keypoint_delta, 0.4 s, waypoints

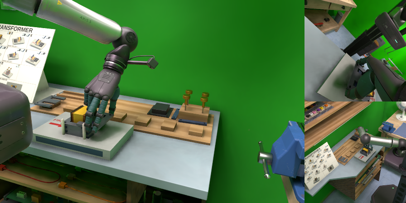R -117 294 633, -13 99 4, -27 0 -96, 91, tips 17 1 124, 21 109 123, 3 106 125, -10 40 66, -21 39 60. Base. Camera 361, 2 34 94, 100 -6 0

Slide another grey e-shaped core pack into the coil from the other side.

R500500500501500505498500496t497493500i502508495m500514496r500499500l500500500 B500500500
